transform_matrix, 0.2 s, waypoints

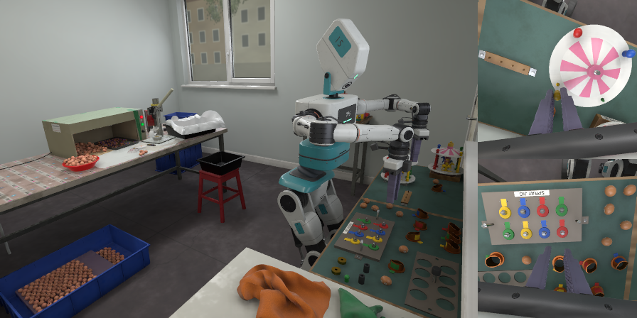R 440 -231 912, 0 0 -100, 8 100 0, 26. L 393 292 915, 0 0 -100, -57 82 0, 14. Base. Camera 705 -1366 1448, -65 69 -33, 74 67 -4
right matrix: -0.997 0.079 0.000 0.440 0.079 0.997 0.000 -0.231 0.000 0.000 -1.000 0.912; gripper: 0.026
left matrix: -0.822 -0.569 -0.001 0.393 -0.569 0.822 0.003 0.292 -0.001 0.003 -1.000 0.915; gripper: 0.014
base: 0.000 0.000 0.000

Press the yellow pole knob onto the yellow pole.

right matrix: -0.996 0.084 0.004 0.440 0.084 0.997 0.000 -0.231 -0.004 0.000 -1.000 0.912
left matrix: -0.818 -0.575 0.000 0.393 -0.575 0.818 0.001 0.293 0.000 0.001 -1.000 0.914; gripper: 0.000
base: 0.000 0.000 0.001
